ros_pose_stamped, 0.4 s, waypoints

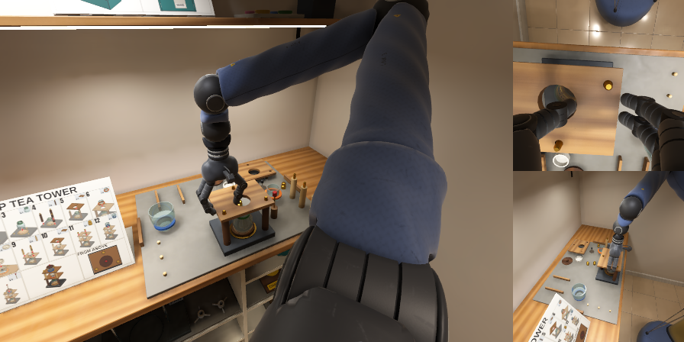R 467 -557 987, 1 -1 -100, 58 82 -1, 65, tips 0 -45 176, 15 42 178, -15 42 178. Base. Head -62 32. Camera 96 -88 1483, 40 -75 -53, -88 -47 0
pose: {position: {x: 0.4666, y: -0.5572, z: 0.9874}, orientation: {x: 0.302, y: 0.953, z: -0.006, w: 0.005}}
gripper: {position: 0.0645}
thumb: {thumb_x: 0.0000, thumb_y: -0.0448, thumb_z: 0.1764}
index: {index_x: 0.0152, index_y: 0.0421, index_z: 0.1776}
middle: {middle_x: -0.0152, middle_y: 0.0422, middle_z: 0.1778}
base: {forward: 0.0000, left: 0.0000, turn_left: 0.000}
head: {pan: -1.083, tilt: 0.557}

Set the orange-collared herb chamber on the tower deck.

pose: {position: {x: 0.4620, y: -0.5745, z: 1.0314}, orientation: {x: 0.302, y: 0.953, z: -0.007, w: 0.004}}
gripper: {position: 0.0871}
thumb: {thumb_x: 0.0000, thumb_y: -0.0558, thumb_z: 0.1764}
index: {index_x: 0.0152, index_y: 0.0541, index_z: 0.1776}
middle: {middle_x: -0.0152, middle_y: 0.0542, middle_z: 0.1778}
base: {forward: 0.0001, left: 0.0001, turn_left: 0.000}
head: {pan: -1.080, tilt: 0.558}
